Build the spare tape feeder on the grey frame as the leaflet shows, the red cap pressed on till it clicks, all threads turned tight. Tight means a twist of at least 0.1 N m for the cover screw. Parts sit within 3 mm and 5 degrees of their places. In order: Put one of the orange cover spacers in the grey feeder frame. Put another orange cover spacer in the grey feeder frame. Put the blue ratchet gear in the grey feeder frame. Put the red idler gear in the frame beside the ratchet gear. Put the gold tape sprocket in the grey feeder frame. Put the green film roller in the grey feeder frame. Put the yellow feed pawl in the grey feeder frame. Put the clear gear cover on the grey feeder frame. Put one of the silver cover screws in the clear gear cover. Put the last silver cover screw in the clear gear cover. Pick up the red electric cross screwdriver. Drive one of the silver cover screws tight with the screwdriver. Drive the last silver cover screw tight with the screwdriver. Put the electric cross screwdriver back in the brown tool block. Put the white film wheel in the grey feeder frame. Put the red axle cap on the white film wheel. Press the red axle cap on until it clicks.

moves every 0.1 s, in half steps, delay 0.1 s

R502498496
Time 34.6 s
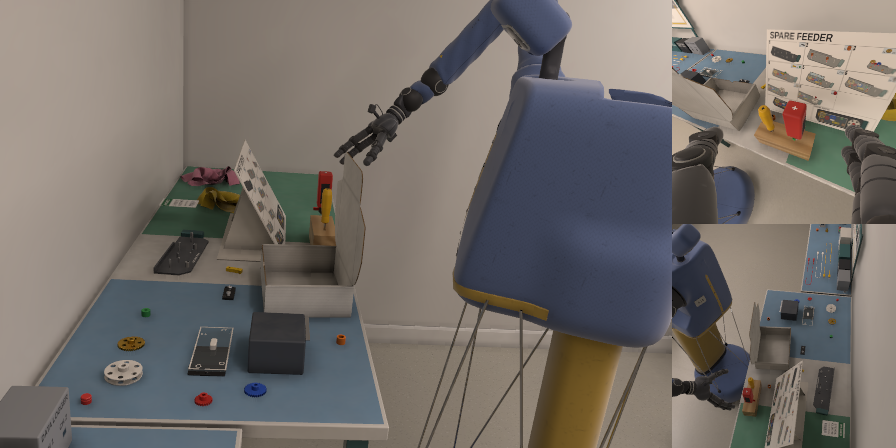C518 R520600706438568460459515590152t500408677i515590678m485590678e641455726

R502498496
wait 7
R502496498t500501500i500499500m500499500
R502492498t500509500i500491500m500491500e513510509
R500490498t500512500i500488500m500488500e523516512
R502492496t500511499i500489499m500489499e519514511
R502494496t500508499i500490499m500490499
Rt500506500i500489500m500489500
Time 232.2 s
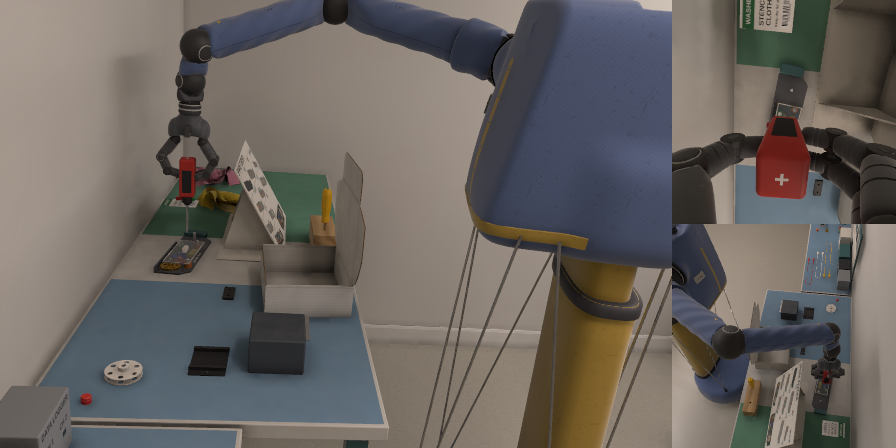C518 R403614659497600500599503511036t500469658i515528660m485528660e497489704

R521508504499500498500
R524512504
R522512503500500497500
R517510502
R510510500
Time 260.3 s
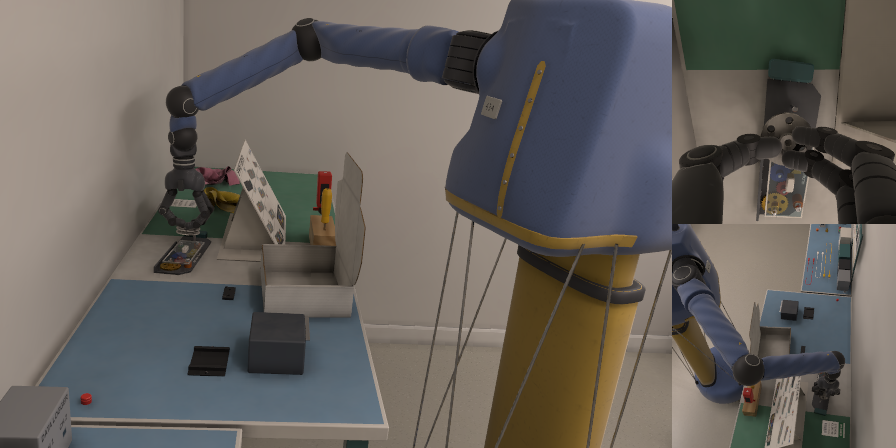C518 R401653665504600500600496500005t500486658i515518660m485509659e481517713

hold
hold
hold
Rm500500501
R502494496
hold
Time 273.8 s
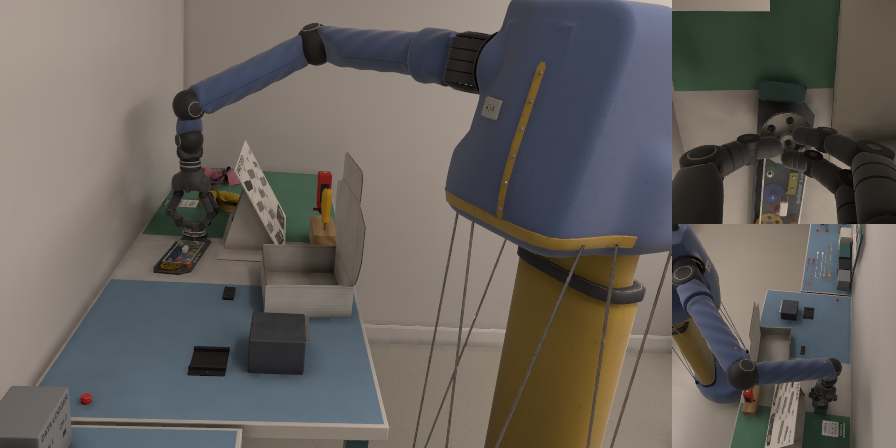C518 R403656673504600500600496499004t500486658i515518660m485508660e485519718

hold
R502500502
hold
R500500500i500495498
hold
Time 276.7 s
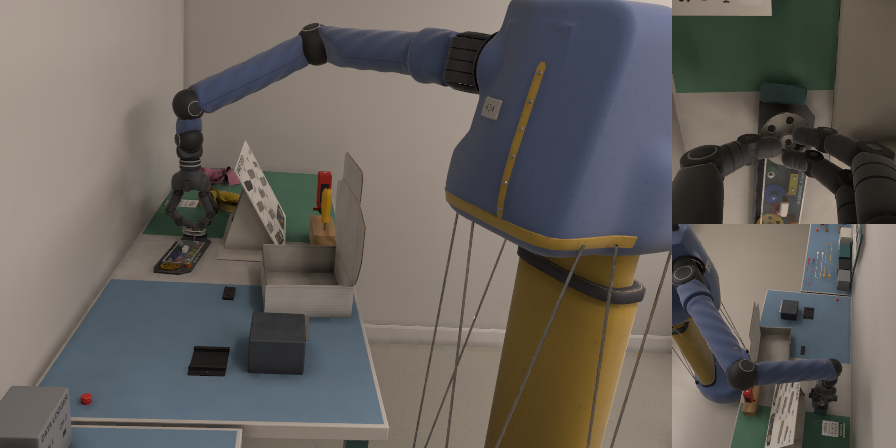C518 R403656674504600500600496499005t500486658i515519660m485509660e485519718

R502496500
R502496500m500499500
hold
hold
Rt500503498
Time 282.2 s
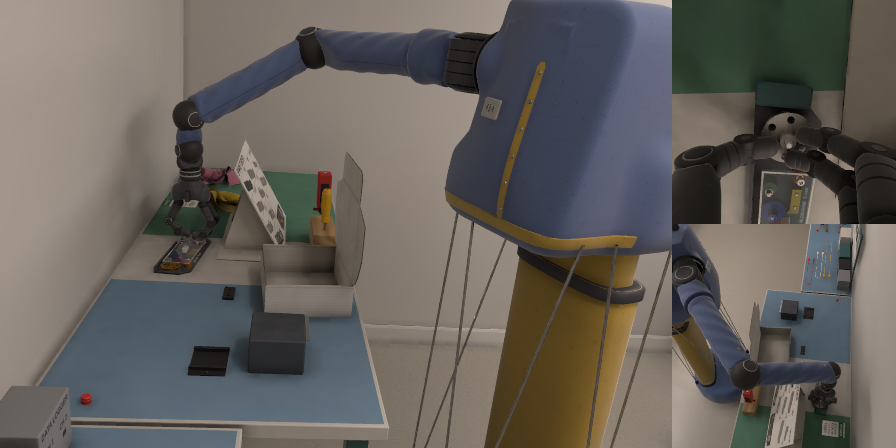C518 R403663674504600500600496499013t500482658i515523660m485512660e484522716

R504492498t500499501
R502484500t500499501
R502474498t500497501i500502500m500504500
R503462492502500502500t500497500
R502458476503500508500
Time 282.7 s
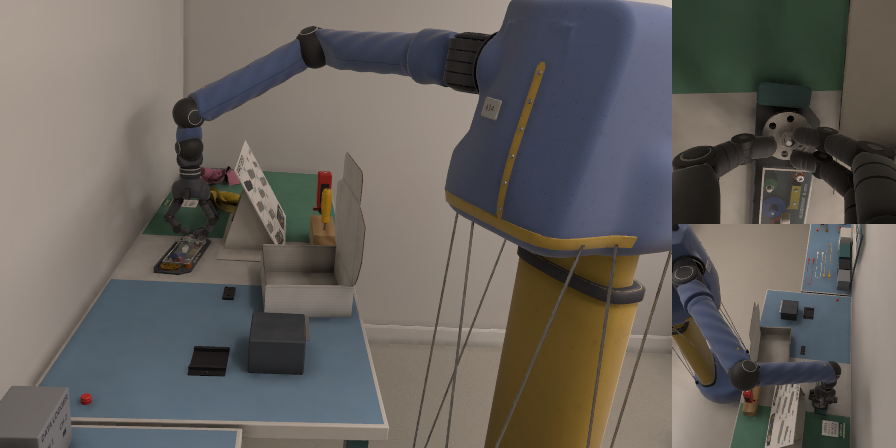C518 R403661674503600500600497499017t500480659i515519660m485519660e484521717

R501460448504500518500
R500464420505500526500
R498470400505500532500
R497478390504500536500e489496487
R498482384502500538500
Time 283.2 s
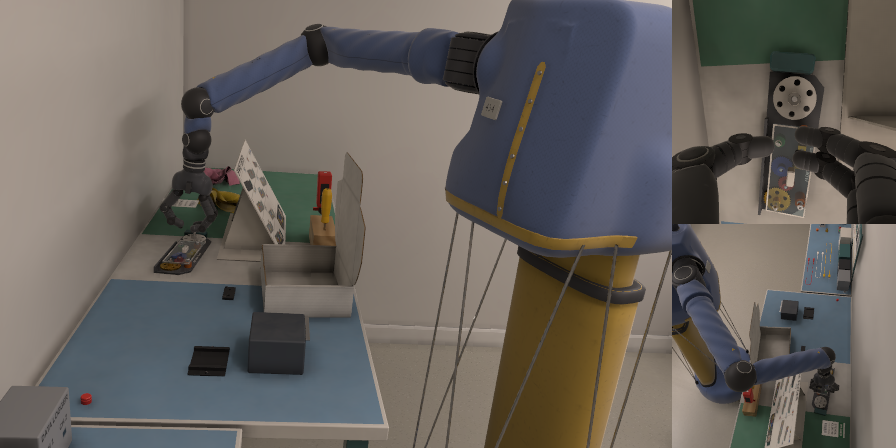C518 R402652659486599504599514499021t500477658i515522661m485521660e487520719

R500482381498500538500
R500486385496498539500
R500488385494498539500
R500490385492498537500e471516469
R500492383489498531500e464514462
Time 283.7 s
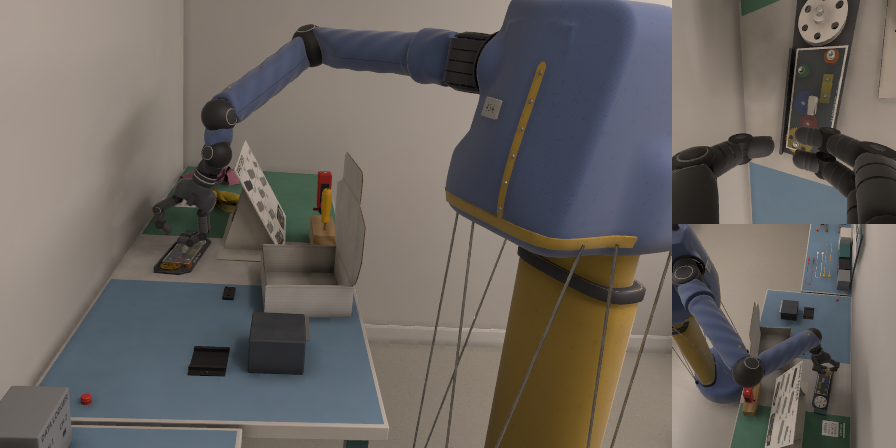C518 R400648626451587503587549498021t500477658i515522661m485521660e479521711

R500494383488496521500e459512454
R498496386487496513500e458512446
R498496386488496505500
R498496384488496501500
R498498386488496499500
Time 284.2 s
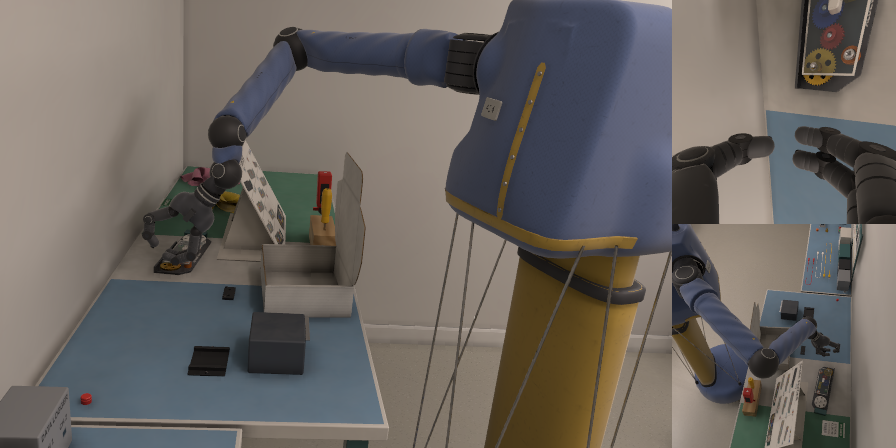C518 R398647598440579494580560495021t500477658i515522661m485521660e469523698

R498498386488496499500e459512432
R500498385488496499500e460510428
R500498385488496499500e464512427
R502502385490498497500e462516424
R502502383490498497500e464516421
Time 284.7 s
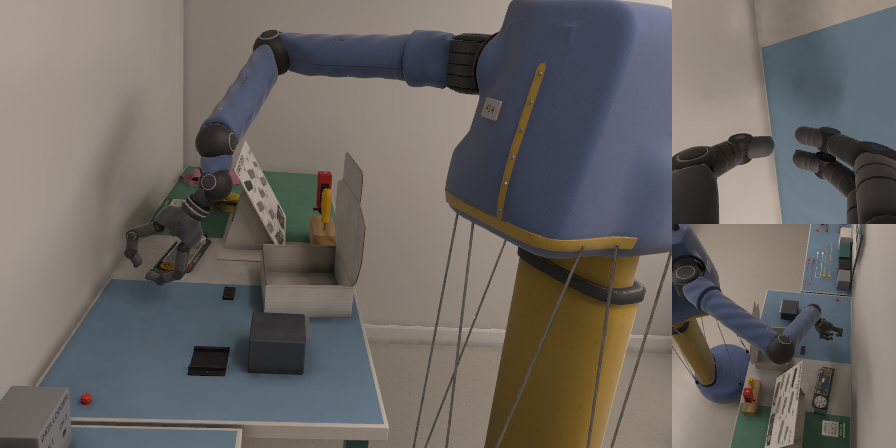C518 R397647568441579484580559491021t500477658i515522661m485521660e457526679

R502504385490496497500e470518423
R502500385491496493500
R504502387495498486500
R502502385500498478500
R502504385505498471500e471502376
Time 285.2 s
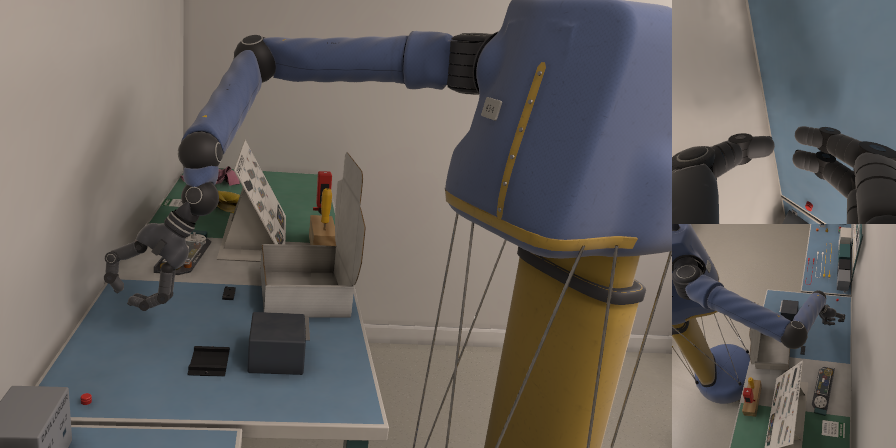C518 R397649535448582477585551489021t500477658i515522661m485521660e447530650

R504504381509498467500e474496362
R506506381510500465500e480498349
R504506387512500465500e492520344
R505508393515500466500e502532345
R508510401515500470500e509526338
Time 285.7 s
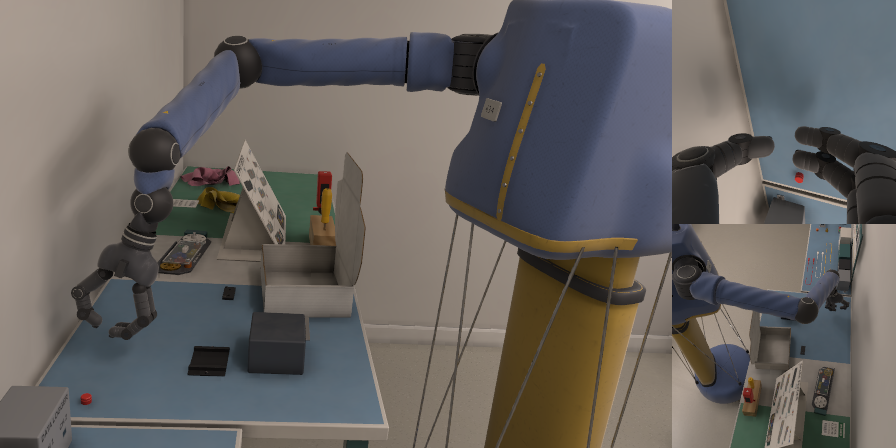C518 R397652504476596484597523493021t500477658i515522661m485521660e443532612

R509514413513500474500e516520342
R506508419514500478500
R507510427512502481500
R507518435512502483500
R506520443510500485500
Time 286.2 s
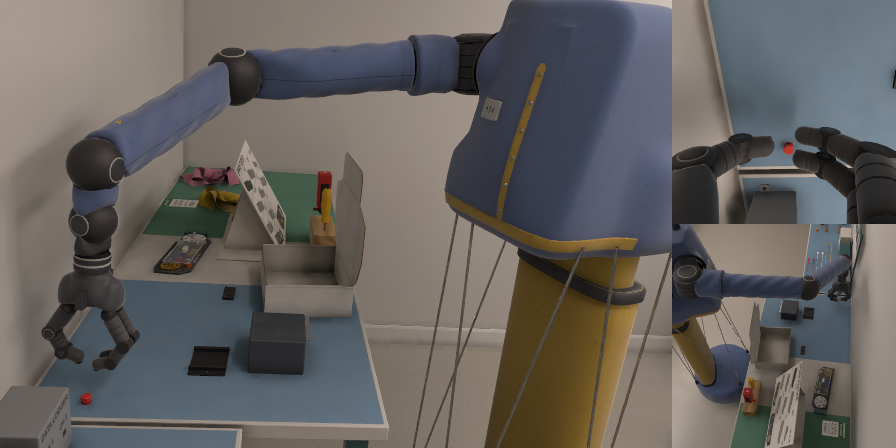C518 R398655484496600494600503495021t500477658i515522661m485521660e448535581

R506516461507500491500
R504510483
R502504500
hold
hold
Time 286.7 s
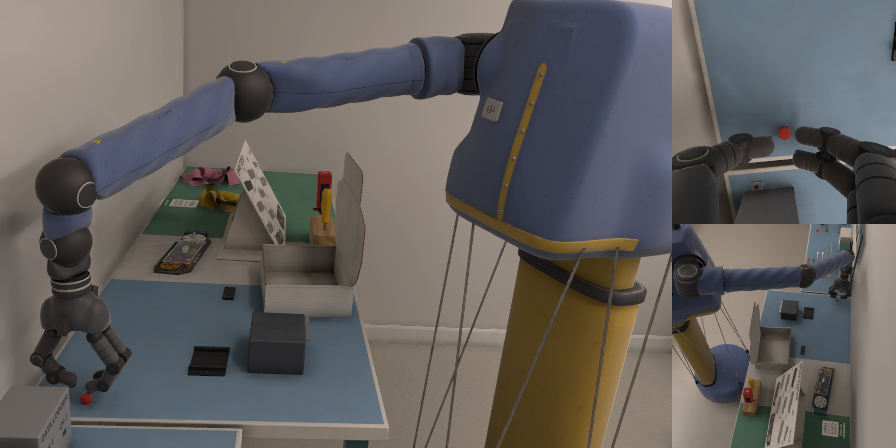C518 R398660476504600500600496494021t500477658i515522661m485521660e455539561

hold
R504498498
hold
hold
R504498502
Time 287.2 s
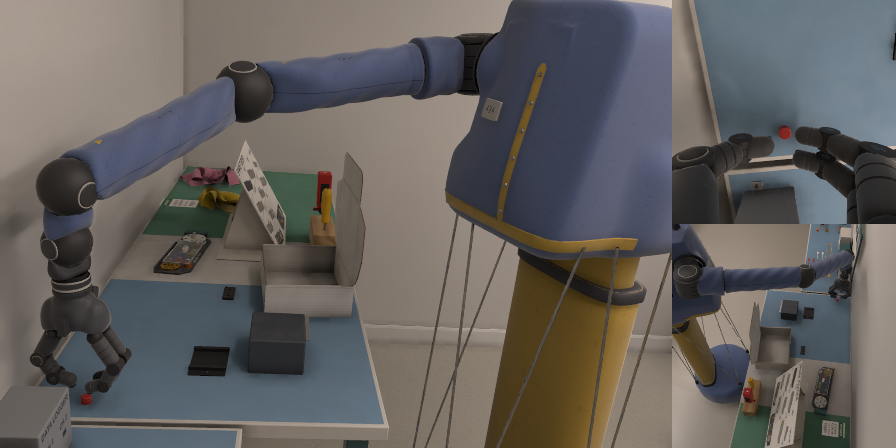C518 R398660476504600500600496494021t500477658i515522661m485521660e455539560

hold
hold
hold
R502504502
R502510502
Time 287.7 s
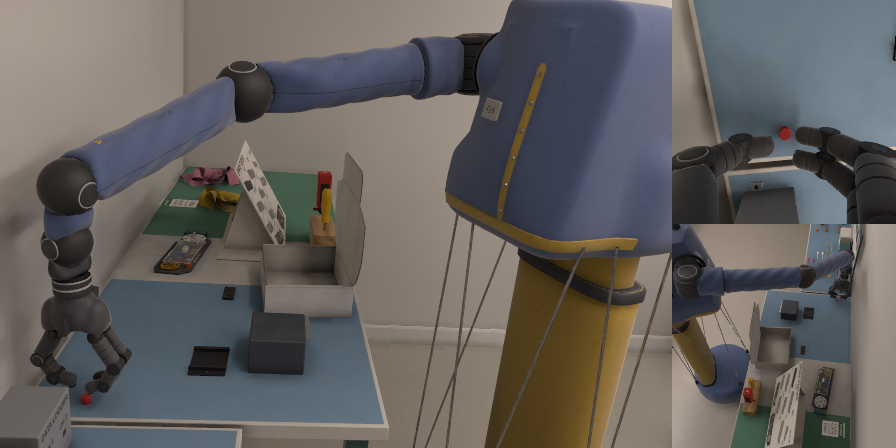C518 R398660476504600500600496494021t500477658i515522661m485521660e455540561

R502518502
R502524502
R504526502
R504522502
R504516500
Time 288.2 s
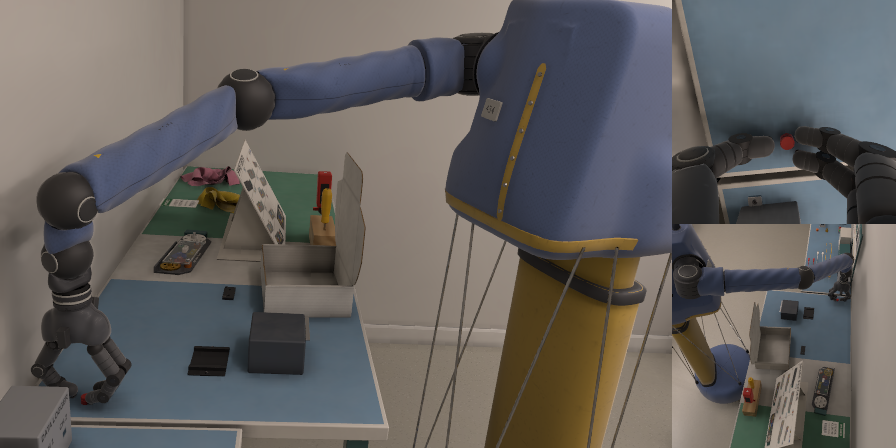C518 R398667477504600500600496494021t500477658i515522661m485521660e457544559

R504512500
hold
hold
Rt500499501
Rt500505501i500494500m500495500
hold
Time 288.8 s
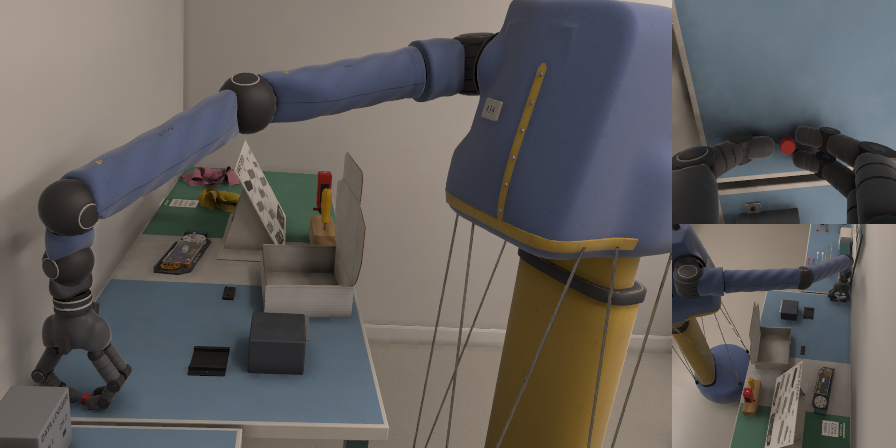C518 R398668477503600500600497494021t500478658i515521660m485521660e457545558

Rm500495500
Rt500502501i500495500m500495500
Rt500502501i500495500m500495500
Rt500502501i500495500m500495500
Rt500498501i500499500m500498500
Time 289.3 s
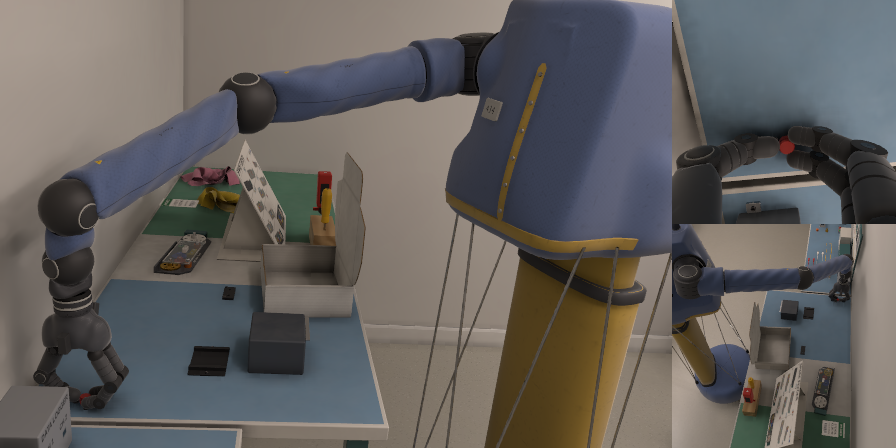C518 R398668477503600500600497494007t500483658i515513661m485514660e457545558

Rt500500499i500499499m500499499
Ri500499498
Rt500502500i500498499m500499499
hold
hold
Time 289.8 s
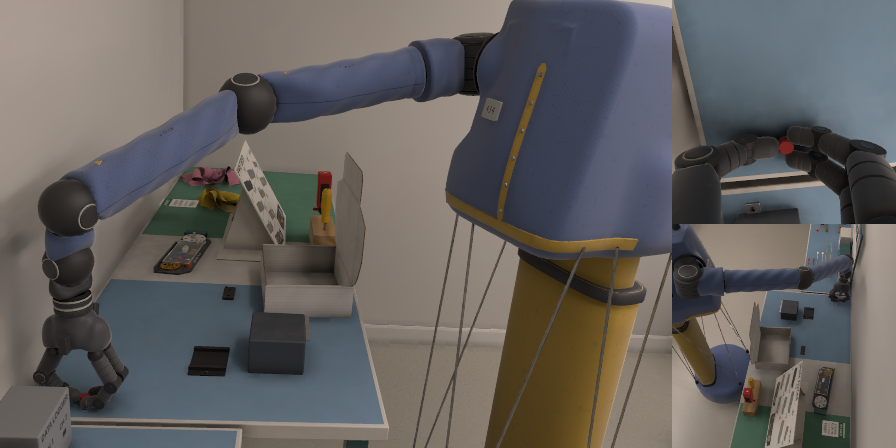C518 R398668477503600500600496494007t500483657i515512660m485513660e457545558

R504494502
R504488502
R503478508
R502470520
R503468546
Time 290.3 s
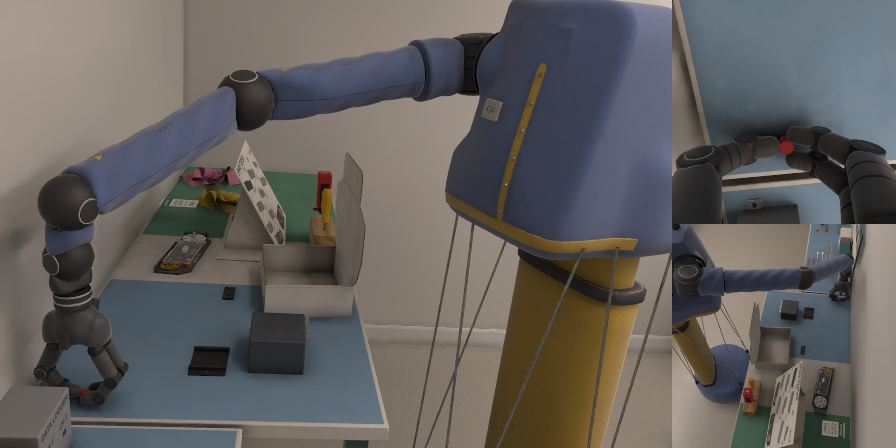C518 R398665478503600500600497494006t500483658i515512660m485513660e455543562

R504470574e463468574
R504474596500498500500e462456598
R505478608t500502499e465466608
R506482614m500498500e469482608
R504486612
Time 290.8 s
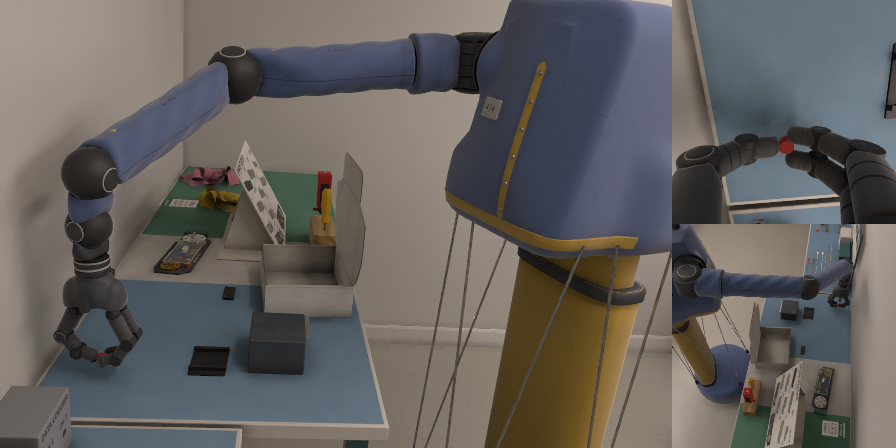C518 R399660500503600500600497495006t500484658i515512660m485513660e447534584

R503486610i500498499
R503486610
R505486610502498498500
R506488612
R504490612e504484596
